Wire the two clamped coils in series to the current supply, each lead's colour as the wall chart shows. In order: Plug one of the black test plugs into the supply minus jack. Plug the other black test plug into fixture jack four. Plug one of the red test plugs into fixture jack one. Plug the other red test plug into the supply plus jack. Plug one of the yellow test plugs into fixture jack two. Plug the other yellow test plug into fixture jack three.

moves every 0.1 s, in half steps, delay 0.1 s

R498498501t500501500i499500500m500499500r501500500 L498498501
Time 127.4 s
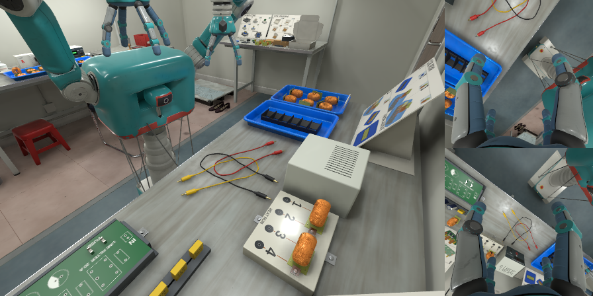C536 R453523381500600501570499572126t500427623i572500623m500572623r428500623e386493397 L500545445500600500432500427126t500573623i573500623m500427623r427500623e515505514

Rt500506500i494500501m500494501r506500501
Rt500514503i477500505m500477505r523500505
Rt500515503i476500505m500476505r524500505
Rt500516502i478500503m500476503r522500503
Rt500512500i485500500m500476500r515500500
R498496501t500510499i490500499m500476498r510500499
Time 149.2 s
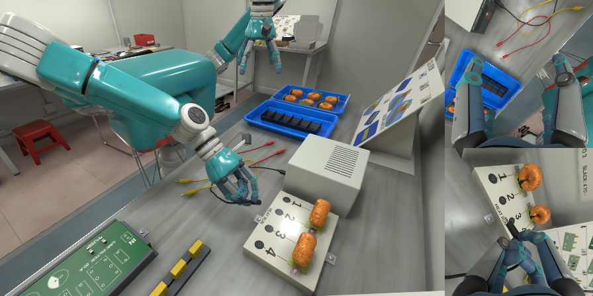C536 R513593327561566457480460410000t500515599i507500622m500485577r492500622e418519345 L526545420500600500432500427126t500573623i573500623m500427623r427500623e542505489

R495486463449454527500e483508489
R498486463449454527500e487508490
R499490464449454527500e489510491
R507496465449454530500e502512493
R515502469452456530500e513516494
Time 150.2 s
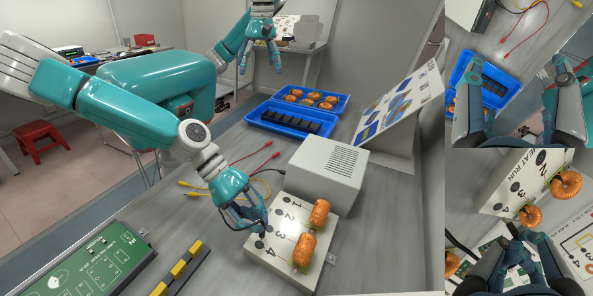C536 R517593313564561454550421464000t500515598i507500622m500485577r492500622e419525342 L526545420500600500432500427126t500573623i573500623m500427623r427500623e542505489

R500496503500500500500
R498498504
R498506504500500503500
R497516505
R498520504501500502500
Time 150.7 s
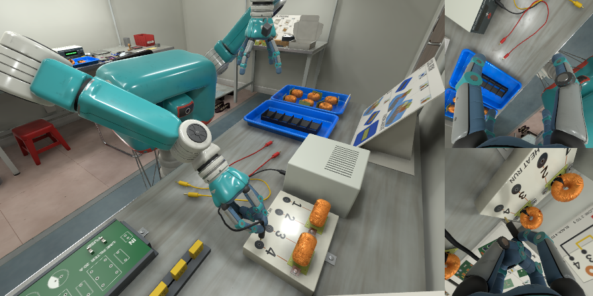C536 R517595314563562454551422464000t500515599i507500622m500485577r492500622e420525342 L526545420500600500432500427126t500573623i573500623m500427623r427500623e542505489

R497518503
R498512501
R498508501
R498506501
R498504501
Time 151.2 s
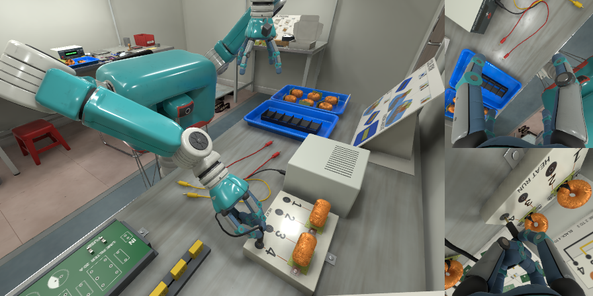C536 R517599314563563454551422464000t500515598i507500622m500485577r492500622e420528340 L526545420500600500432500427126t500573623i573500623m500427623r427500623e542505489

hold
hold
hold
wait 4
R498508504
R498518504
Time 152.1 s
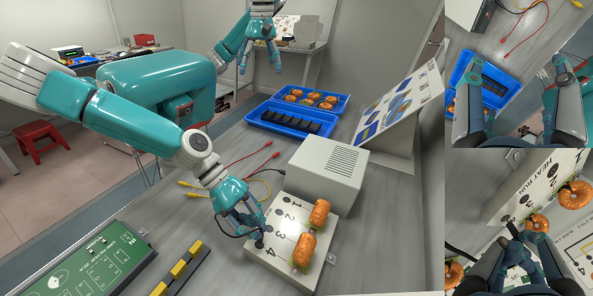C536 R517600314563562454551422464000t500515599i507500622m500485577r492500622e420529340 L526545420500600500432500427126t500573623i573500623m500427623r427500623e542505489

R498524501
R497530500
R497528500
R497528500
R497528500
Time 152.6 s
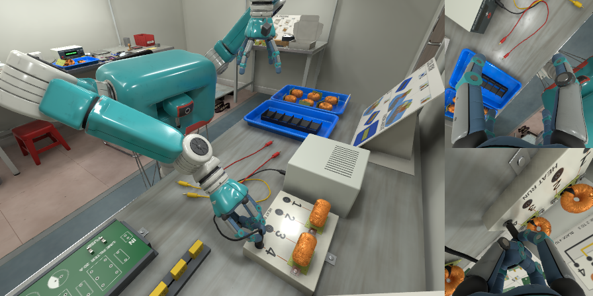C536 R517602314564561454550421465000t500515598i507500622m500485577r491500622e421532339 L526544420500600500432500427126t500573623i573500623m500427623r427500623e542505489

R497522500
R497506500
R497496500
R498494501
hold
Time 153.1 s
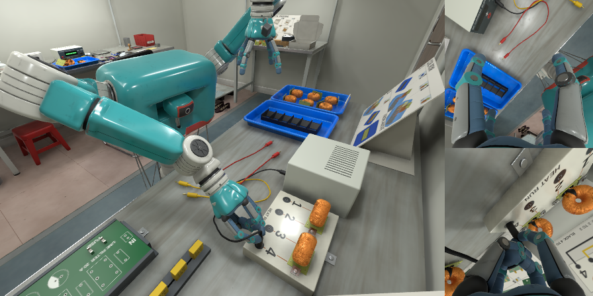C536 R517603314563562454551422464000t500516598i507500622m500485577r491500622e421531339 L526545420500600500432500427126t500573623i573500623m500427623r427500623e542505489

hold
Ri509500500r494500500
Ri510500500r491500500
Rr490500499
Rr494500500
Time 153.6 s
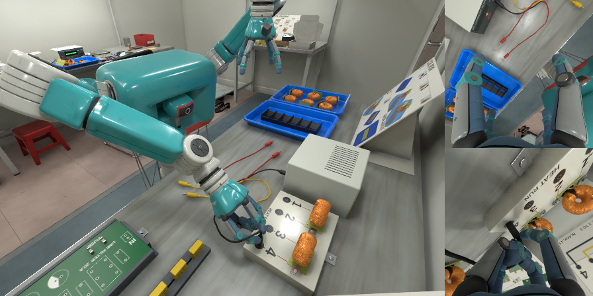C536 R517603314563563454551422464000t500515597i514500621m500485577r486500622e421531339 L526545420500600500432500427126t500573623i573500623m500427623r427500623e542505489

Ri499500501r501500501
Ri496500501r504500501
Ri496500501r504500501
Rr503500501
hold
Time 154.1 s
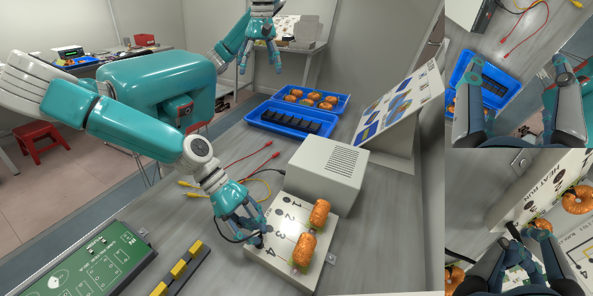C536 R517603314563563454551422464000t500516598i513500623m500485577r488500623e421531339 L526545420500600500432500427126t500573623i573500623m500427623r427500623e542505489

hold
R485484510512514490500
R471472519529530478500
R468466524545544467500e456498488
R471466522556554461500
R479470518560558457500
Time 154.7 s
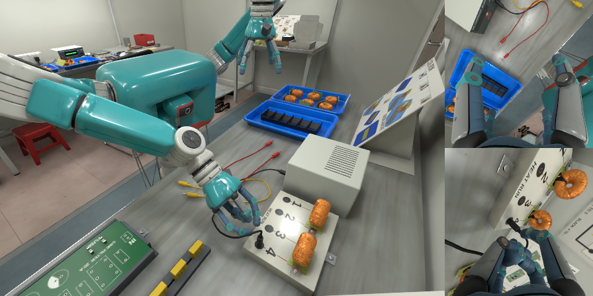C536 R511598318563562454524428435000t500515599i512500623m500484576r488500623e412531337 L526545420500600500432500427126t500573623i573500623m500427623r427500623e542505489

R482478513560558457500
R485480510561558454500
R488480510561560454500e478518490
R489478509562560456500e484514493
R491476511562558456500e484514493
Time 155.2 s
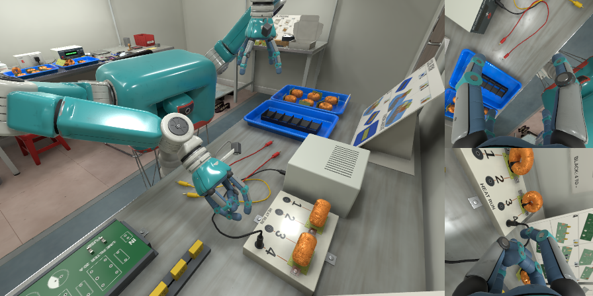C536 R507592321563562454457479412000t500515598i512500623m500485576r488500623e405536333 L526545420500600500432500427126t500573623i573500623m500427623r427500623e542505489

R492470515565556456500e482512494
R496462527566548460500e485506497
R511452556556522474500e494494502
R527448585545496485500e508484506
R538464607539482493500e526488507
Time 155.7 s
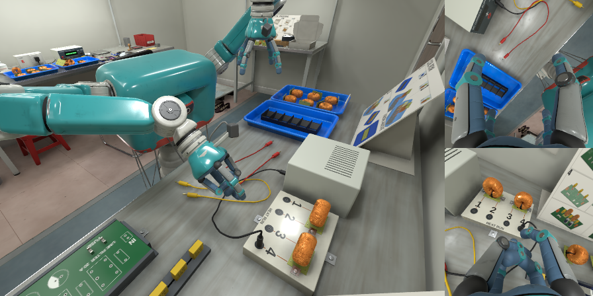C536 R508583331568565466431541440000t500515599i512500623m500484576r488500623e403536333 L526545420500600500432500427126t500573623i573500623m500427623r427500623e542505489

R543488613536480499500e542496506
R544508615535478504500e555504506
R543520613534478506500e560512507
R542538609533480509500
R541552604532482513500
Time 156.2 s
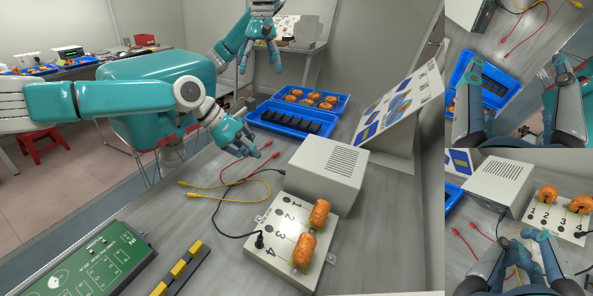C536 R520584362570572502441559445000t500515598i512500623m500485576r488500623e418538335 L526545420500600500432500427126t500573623i573500623m500427623r427500623e542505489

R538560598528482515500
R537566597525482518500
R539572590523486518500
R540578582519488516500
R530566558512490514500
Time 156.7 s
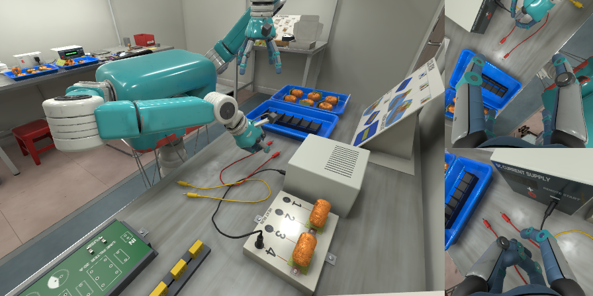C536 R531602388556577530439563452000t500515599i512500623m500484576r488500623e439552341 L526545420500600500432500427126t500573623i573500623m500427623r427500623e542505489

R521548537508492509500
R510524518
hold
hold
hold
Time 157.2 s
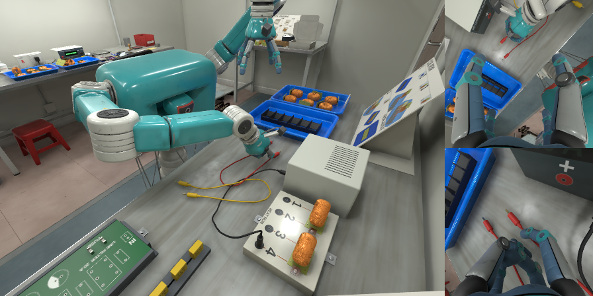C536 R535612395550579537438562452000t500516598i512500623m500485576r488500623e444557344 L526545420500600500432500427126t500573623i573500623m500427623r427500623e542505489

hold
R510498502500494500500
R518500506500488500500
R523506509498486501500
R522508508500486500500
R514510507
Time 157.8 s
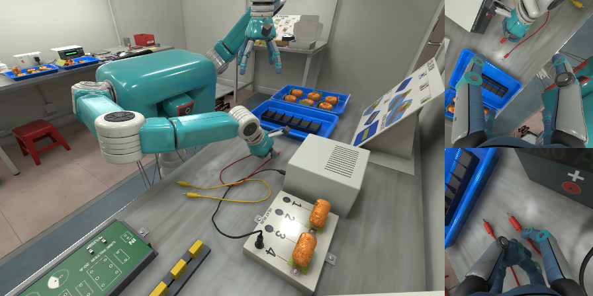C536 R539613397546579540442561447000t500515598i512500623m500485576r488500623e448562347 L526545420500600500432500427126t500573623i573500623m500427623r427500623e542505489

R505514503500498500500
R501514502
R501512502
hold
R498504501
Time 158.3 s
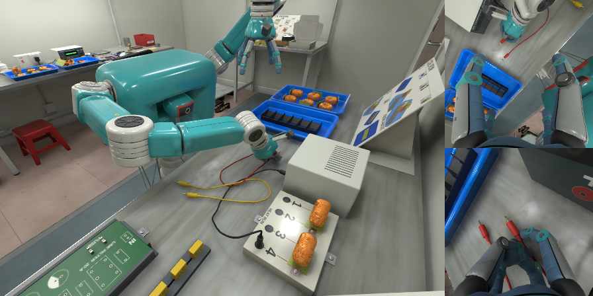C536 R540616397545579542443562446000t500516598i512500623m500485576r489500623e450564348 L526545420500600500432500427126t500573623i573500623m500427623r427500623e542505489

Rr499500501
Rr498500501
R499502498i499500501r497500502
R499498498i498500501r496500502
R500494500
R498494501501502502500r495500502
R498498501r496500502
R498504501501502502500i501500500r500500501
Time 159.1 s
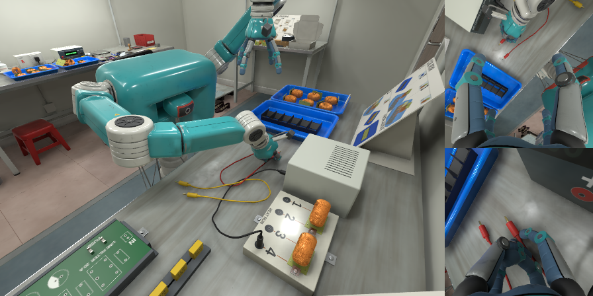C536 R540616397545579542442562447000t500515598i511500624m500485576r486500624e449564348 L526545420500600500432500427126t500573623i573500623m500427623r427500623e542505489

R498508501r503500499
Ri501500499r505500498
R500498500500500500500r506500497
Ri501500499r506500496
R500496500i501500500r504500498
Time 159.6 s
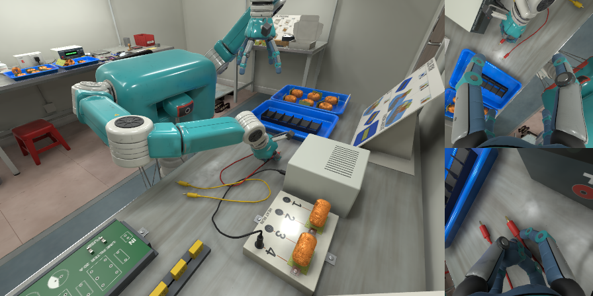C536 R540616397545579542442562447000t500515599i511500623m500484576r490500622e449564348 L526545420500600500432500427126t500573623i573500623m500427623r427500623e542505489

Rr499500500
Rr497500502
Rr496500502
R498500501
R498504501499500498500
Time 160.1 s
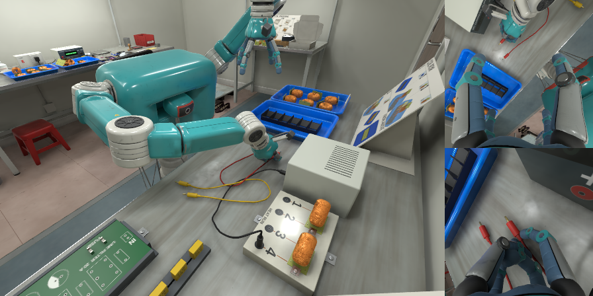C536 R540616397545579542442562447000t500516598i512500623m500485576r489500623e449564348 L526545420500600500432500427126t500573623i573500623m500427623r427500623e542505489

R498506501
R498506501498500501500i500500501r499500501
Rr498500502
Ri500500502r497500502
Rr496500503
R498508501i484500491r515500492
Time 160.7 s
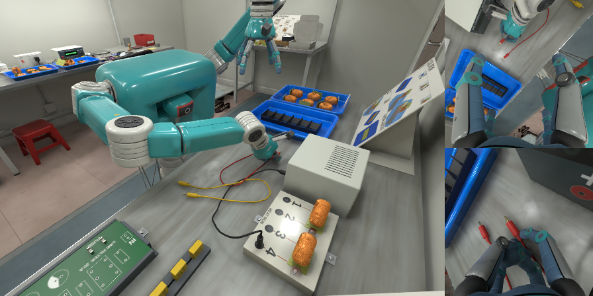C536 R540616397546579542442562447000t500515598i511500623m500484576r489500623e449564348 L526545420500600500432500427126t500573623i573500623m500427623r427500623e542505489

Ri481500488r520500488
Rr518500488
hold
Rr516500490
hold
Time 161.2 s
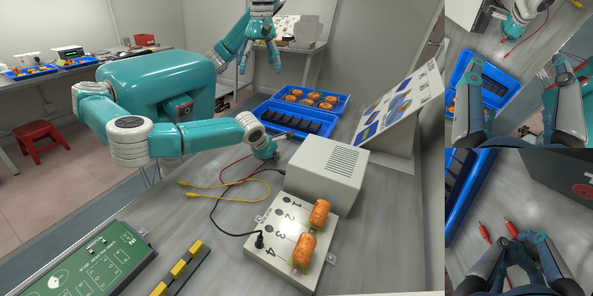C536 R540617397545579542442562447000t500516597i507500622m500485576r491500622e450564348 L526545420500600500432500427126t500573623i573500623m500427623r427500623e542505489

hold
Rr516500490
hold
Rr515500490
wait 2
R499496498
R499484498497498500500r515501491
R498458494488484489500r515501491
R493436485479468478500
R489436468469460469500
R487446451461456460500
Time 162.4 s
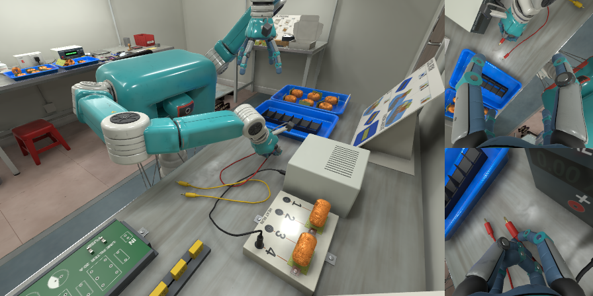C536 R539607395547578540458560432000t500516598i507500622m500485576r491500622e446559345 L526545420500600500432500427126t500573623i573500623m500427623r427500623e542505489

R487454441456454456500
R485462439451456457500i484499489r515501491
R487464438447460461500
R487464435445460463500
R486466436442462465500
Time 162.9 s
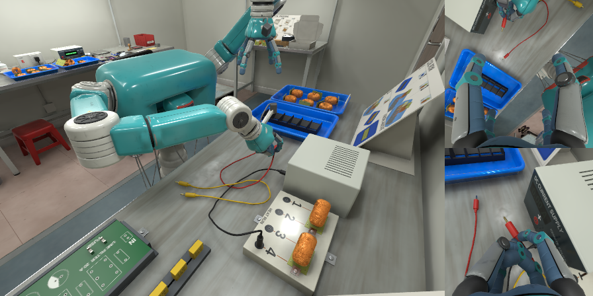C536 R537596378562573528510528405000t500516597i507500622m500485576r491500622e434556337 L526545420500600500432500427126t500573623i573500623m500427623r427500623e542505489

R487472438440464469500e460476484
R488474439436464473500e463476487
R488478439433466476500
R488488439431470480500
R488494439431470483500
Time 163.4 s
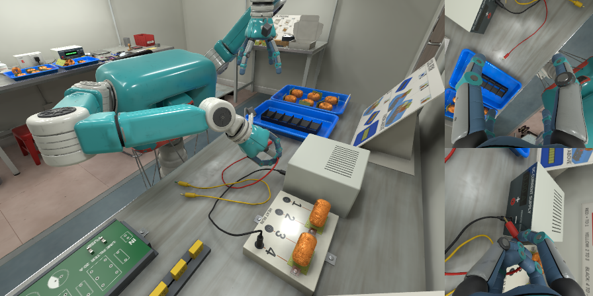C536 R534590360574566510542466416000t500516597i507500622m500485576r491500622e424551334 L526545420500600500432500427126t500573623i573500623m500427623r427500623e542505489

R492504444430470488500
R499510449430470494500
R512514461431466498500
R526516475436462502500
R529514488450468503500
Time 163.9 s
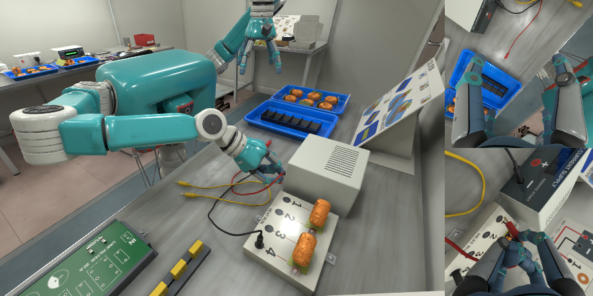C536 R534593346579561492557423470000t500516598i507500622m500485575r491500622e423550334 L526545420500600500432500427126t500573623i573500623m500427623r427500623e542505489

R523510496466476503500
R511504501
R503498500496496501500
hold
hold
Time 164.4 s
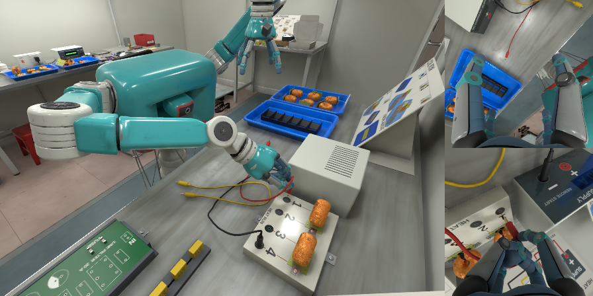C536 R539595345579561491561421496000t500516598i507500622m500485576r491500622e427549335 L526545420500600500432500427126t500573623i573500623m500427623r427500623e542505489

hold
R497506503500500497500
R497514503499500496500
R498514501499500496500
R500510503
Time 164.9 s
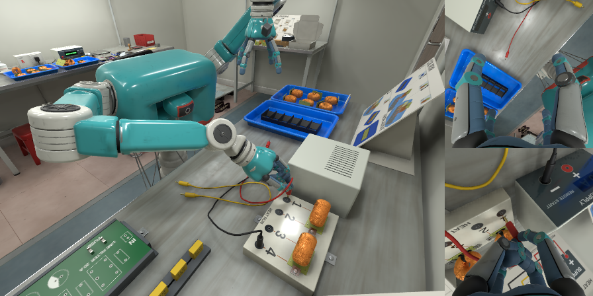C536 R538598345580559491559419496000t500516598i507500622m500485576r491500622e426552334 L526545420500600500432500427126t500573623i573500623m500427623r427500623e542505489

R498506501
R498504501
hold
hold
hold
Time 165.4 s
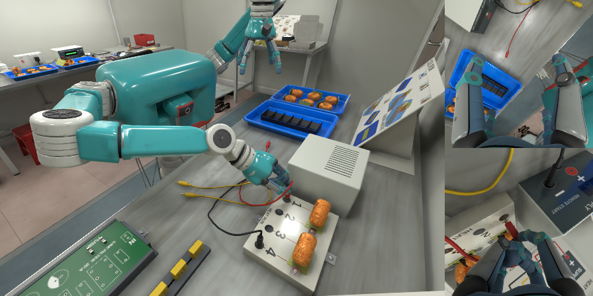C536 R539600345580559491559419496000t500516597i507500621m500485576r491500622e426553334 L526545420500600500432500427126t500573623i573500623m500427623r427500623e542505489

R498508501
R498518501
R497524500e506510500
R497528500
R497526500
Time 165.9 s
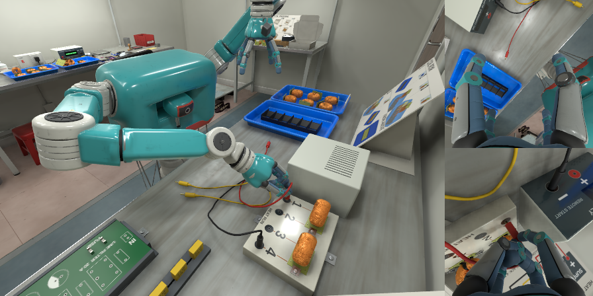C536 R539602345581558491558418496000t500516597i507500621m500485576r491500622e427554334 L526545420500600500432500427126t500573623i573500623m500427623r427500623e542505489

R497528500
hold
R499522498
R497504500
R497494500
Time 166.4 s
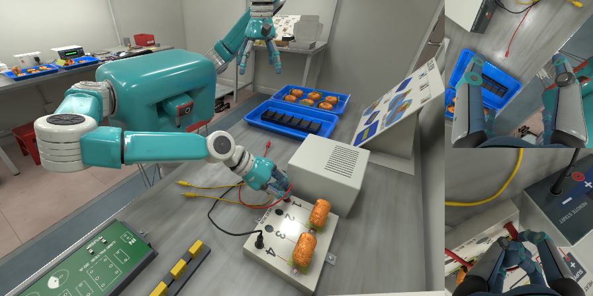C536 R539604345581558491558418497000t500516597i506500621m500485575r491500622e427555334 L526545420500600500432500427126t500573623i573500623m500427623r427500623e542505489

R497492500
hold
R498494501
hold
hold
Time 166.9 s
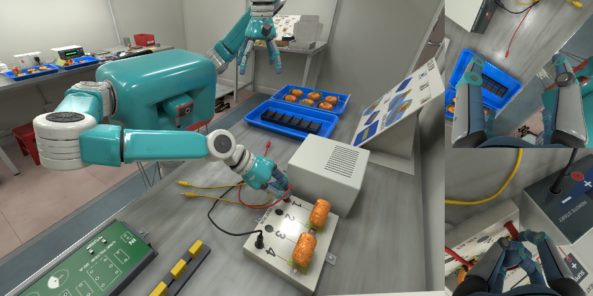C536 R538603345580559491559419496000t500516598i507500621m500485576r491500622e427554334 L526545420500600500432500427126t500573623i573500623m500427623r427500623e542505489

hold
Ri509500500r494500500
Ri510500500r491500500
Rr490500499
Rr495500501
Ri499500501r501500501
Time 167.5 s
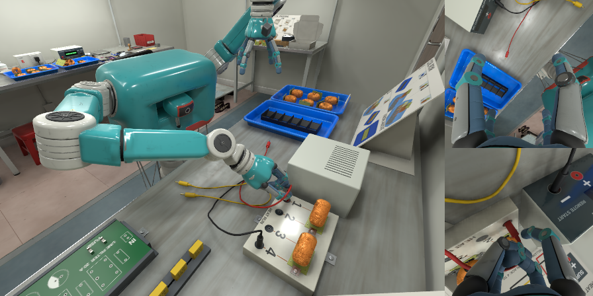C536 R539603345580559491559419496000t500516598i515500621m500484575r483500621e427554334 L526545420500600500432500427126t500573623i573500623m500427623r427500623e542505489

Ri497500502r504500502
Ri496500502r505500501
hold
hold
hold
R484486503517512499500
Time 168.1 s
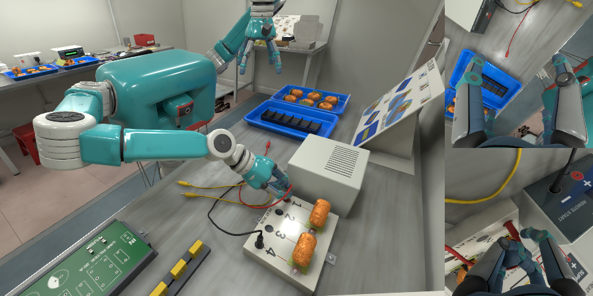C536 R538603345580559491559419496000t500516597i512500623m500485575r488500623e427554334 L526545420500600500432500427126t500573623i573500623m500427623r427500623e542505489

R467474504537526495500
R461468504555540493500
R464470504567550493500
R470472504574554492500
R477476504576554491500
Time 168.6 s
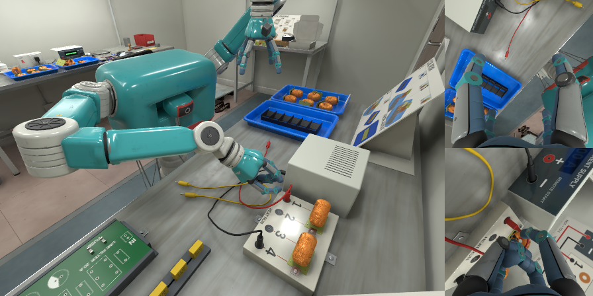C536 R531597346580559491545430444000t500516598i512500623m500484575r488500623e418558331 L526545420500600500432500427126t500573623i573500623m500427623r427500623e542505489

R481480503576554491500
R485482504577554492500e489518496
R488484507577552492500
R489484515579550494500
R492490531581542500500
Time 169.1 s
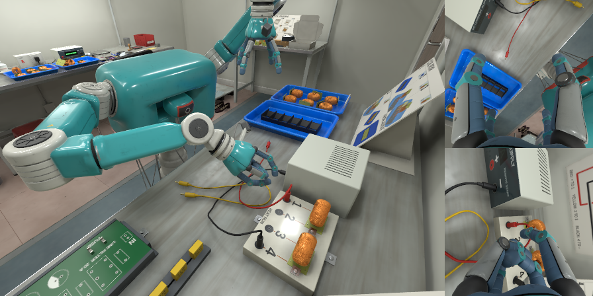C536 R526593347580559493500488401000t500516597i512500623m500485575r488500623e415564330 L526545420500600500432500427126t500573623i573500623m500427623r427500623e542505489

R498496551583532506500
R506504579581516518500
R514512601573502528500
R519516612557488533500
R521520615544480536500
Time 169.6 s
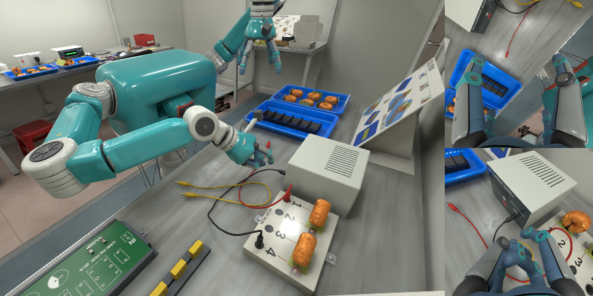C536 R528594367570567524476553419000t500516598i512500623m500484575r488500623e425570333 L526545420500600500432500427126t500573623i573500623m500427623r427500623e542505489

R523522617532476538500
R523530617525476542500
R523542608517480538500
R523554596510484534500
R516552572505490525500
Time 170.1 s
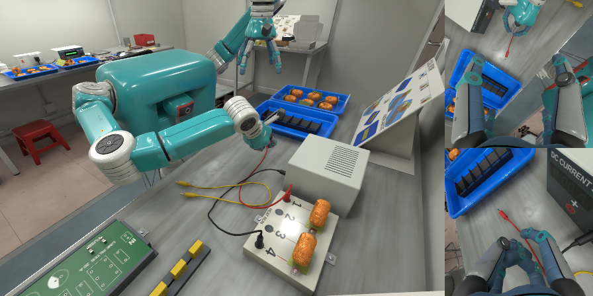C536 R534604398536577553469563429000t500516597i512500623m500485575r488500623e449573348 L526545420500600500432500427126t500573623i573500623m500427623r427500623e542505489

R510542543502494514500
R505522519
R500506506
hold
hold
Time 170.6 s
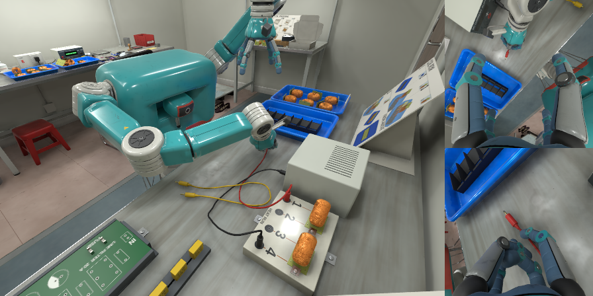C536 R535612407526579555466561428000t500516598i512500623m500484575r488500623e454575353 L526545420500600500432500427126t500573623i573500623m500427623r427500623e542505489

R505500509500494500500
R511502519500490500500
R515504524500488500500
R512508524500488500500
R507512515
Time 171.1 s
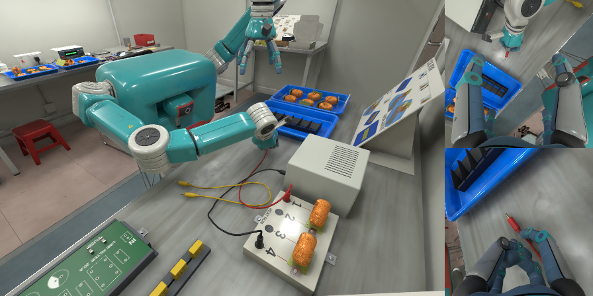C536 R538613410522579557472561426000t500516597i512500623m500485575r488500623e458576358 L526545420500600500432500427126t500573623i573500623m500427623r427500623e542505489

R504514507
R500514503
R498512501
R498506501
Rr500500501
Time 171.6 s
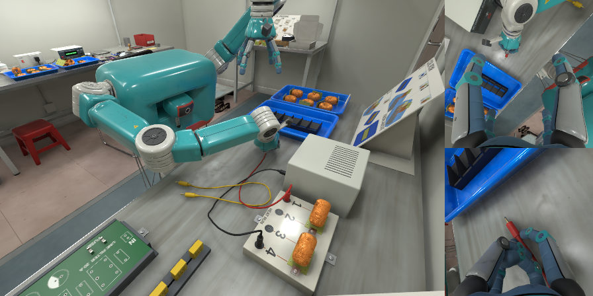C536 R539616412521579558473562426000t500516598i512500623m500484575r488500623e458578359 L526545420500600500432500427126t500573623i573500623m500427623r427500623e542505489

hold
hold
Ri483500489r517500489
Ri481500488r519500488
R500504500i486500491r515500490
Rr514501492
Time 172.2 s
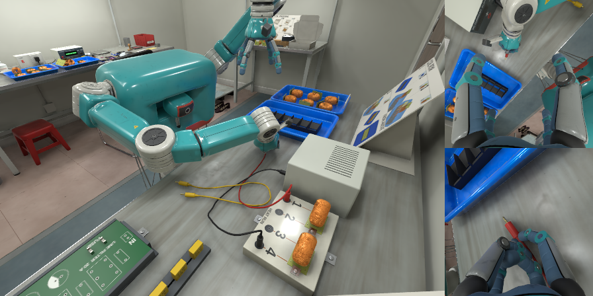C536 R538617412521579558473562426000t500516597i508500621m500484575r492500621e458578359 L526545420500600500432500427126t500573623i573500623m500427623r427500623e542505489

Rr514501492
Rr513501492
Rr513501492
Rr513501492
Rr513501492
Rr513501492
Rr513501493
Rr512501493
Rr512502493
R500496500r512502493
R500492500r512502493
R498492501r512502493
Ri487499492r512502493
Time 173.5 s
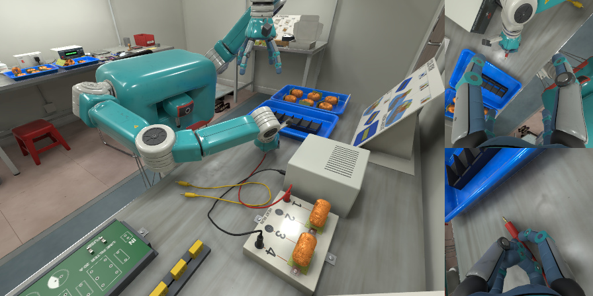C536 R539616412521579558473561426000t500516598i508500621m500485575r492500621e459577359 L526545420500600500432500427126t500573623i573500623m500427623r427500623e542505489

Rr512502492
Rr512502492
R497476497500504500500i487499491r512502492
R496448493500510500500i486499492r512502493
R494446487500528500500
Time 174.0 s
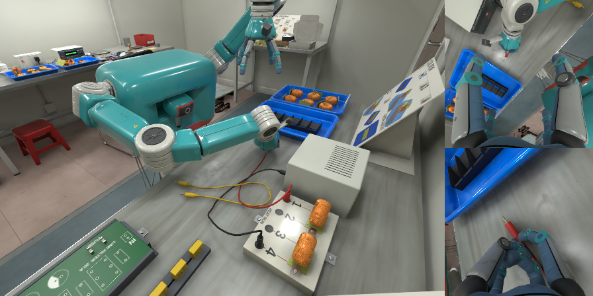C536 R538613411522579557471561426000t500516597i508500621m500485575r492500621e458574358 L526545420500600500432500427126t500573623i573500623m500427623r427500623e542505489

R495464481500552500500
R495480478500566500500
R495488481500570500500
R495492481503570500500
R496494480503570500500
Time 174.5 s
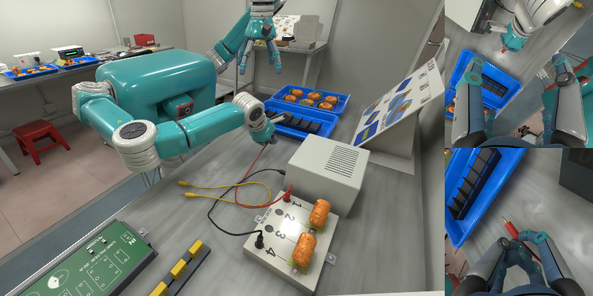C536 R538606405547579538438561450000t500516597i507500621m500485575r492500621e450566348 L526545420500600500432500427126t500573623i573500623m500427623r427500623e542505489

R497496481500570500500
R499496483500570500500
R499498483501570502500
R499498480501572502500
R500498479500572500500
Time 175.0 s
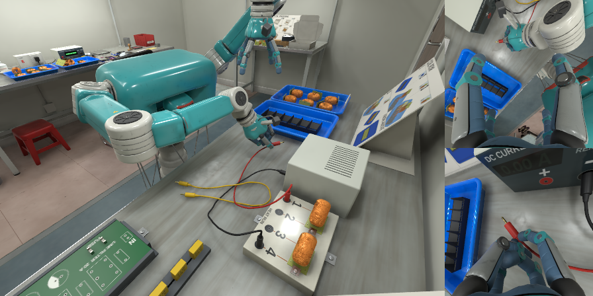C536 R538606399560580502420560498000t500516597i507500621m500485575r492500621e452561351 L526545420500600500432500427126t500573623i573500623m500427623r427500623e542505489

R502498480500570500500
R505502478501570502500
R509504474503570500500
R517510473500550500500
R523516478500522500500
